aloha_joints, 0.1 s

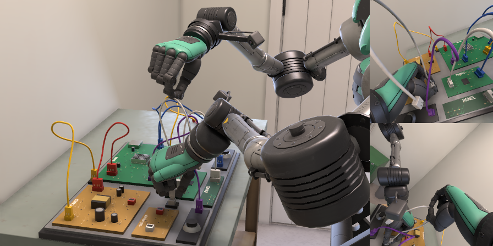R joints 56 22 -47 112 65 -57 -15, 454 117 239, 24 43 -87, 15 87 47, 0, tips 18 38 107, 20 51 108, 6 44 67, -10 41 59, -22 41 54. L joints 64 61 -82 129 27 -59 94, 450 107 53, 6 -33 -94, -99 -12 -2, 1, tips 16 -35 124, 17 -57 125, 7 -45 63, -10 -42 56, -22 -42 51. Torso joints 248. Base. Camera 183 1012 514, 25 -91 -32, -97 -26 0
[1.120, 1.073, -1.438, 2.245, 0.471, -1.032, 1.635, 0.01, 0.016, -0.035, 0.124, 0.017, -0.057, 0.125, 0.007, -0.045, 0.063, -0.010, -0.042, 0.056, -0.022, -0.042, 0.051, 0.974, 0.388, -0.824, 1.960, 1.140, -0.992, -0.263, 0.00, 0.018, 0.038, 0.107, 0.020, 0.051, 0.108, 0.006, 0.044, 0.067, -0.010, 0.041, 0.059, -0.022, 0.041, 0.054, 0.248, 0.000, 0.000, 0.000]

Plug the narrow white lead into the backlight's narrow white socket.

[1.115, 1.072, -1.441, 2.242, 0.467, -1.029, 1.636, 0.00, 0.016, -0.045, 0.121, 0.018, -0.047, 0.122, 0.007, -0.045, 0.064, -0.011, -0.042, 0.057, -0.021, -0.041, 0.052, 0.975, 0.387, -0.824, 1.958, 1.141, -0.992, -0.263, 0.00, 0.018, 0.042, 0.105, 0.019, 0.047, 0.106, 0.006, 0.044, 0.067, -0.010, 0.041, 0.059, -0.022, 0.041, 0.054, 0.248, 0.000, 0.000, 0.000]
